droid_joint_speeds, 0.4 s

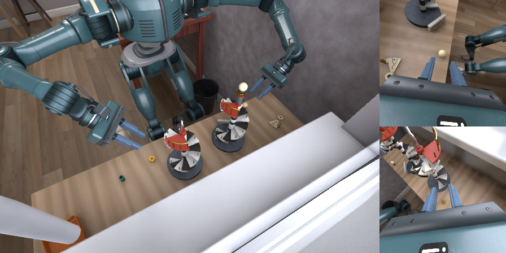R joints 94 76 -89 104 -70 52 -25, 516 -288 204, 47 54 -70, 74 -67 -1, 29. L joints 83 61 -98 84 -45 65 -87, 480 248 67, -4 -71 -71, -100 6 0, 37. Torso joints 303. Base. Camera 833 -307 677, -49 29 -82, 53 85 -1

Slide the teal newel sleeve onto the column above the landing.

[-0.44, 0.04, 0.04, -0.72, 0.77, 0.36, -1.61, 0.74, 0.00, 0.00, 0.00, 0.00, 0.00, 0.00, 0.00, 0.66, 0.000, 0.000, 0.000, 0.000]
